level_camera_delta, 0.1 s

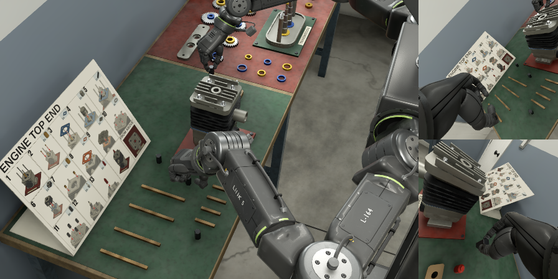R 10 986 1216, 0 100 0, -83 0 -56, 4, tips 14 27 104, 13 49 106, 6 38 53, -9 35 47, -18 35 43. L -34 883 708, 0 100 0, 79 0 -61, 11, tips 14 -23 91, 14 -56 92, 5 -36 62, -8 -34 55, -18 -33 50. Base. Camera 1954, 0 73 68, 100 -1 0

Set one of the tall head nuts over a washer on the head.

R497464475500475500497t501511496i502491497m500500500r500500500l500500500 L500500500500500500499t500500500i500500500m500500499r500500500l500500500 B500500500
